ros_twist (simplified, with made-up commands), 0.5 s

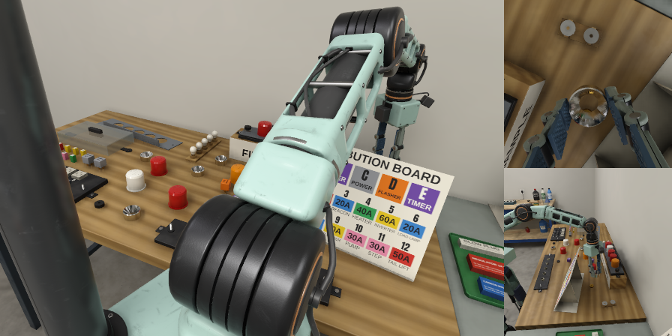R 729 69 183, 12 -7 -99, -51 -86 0, 45. Base. Camera -123 -110 558, 69 53 -49, 64 -76 8

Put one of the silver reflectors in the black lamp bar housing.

twist: {linear: {x: -0.154, y: 0.006, z: 0.175}, angular: {x: 0.00, y: 0.00, z: 0.00}}
gripper: {position: 0.041}
cmd_vel: {linear: {x: 0.000, y: 0.000}, angular: {z: 0.000}}
